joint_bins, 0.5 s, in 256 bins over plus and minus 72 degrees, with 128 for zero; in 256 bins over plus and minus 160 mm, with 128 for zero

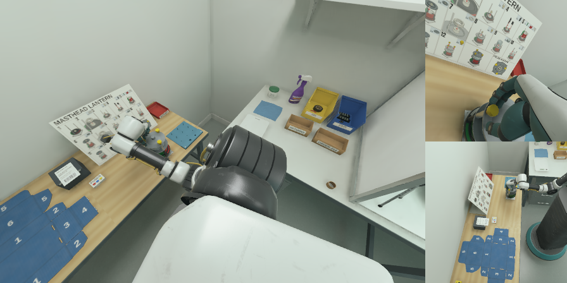R joints 17 8 97 -15 -86 37, 502 -339 971, -1 0 -100, 76 -65 -1, 29, tips 11 22 125, 24 66 125, 7 67 125, -10 40 66, -22 40 58. Torso joints 460. Base. Head -69 54. Camera 16 -71 1553, 22 -55 -81, -93 -37 0

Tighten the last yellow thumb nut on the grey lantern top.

124 147 135 177 136 83 62 129 129 127 128 128 128 128 127 128 128 128 128 128 127 130 128 128 128 128 128 128
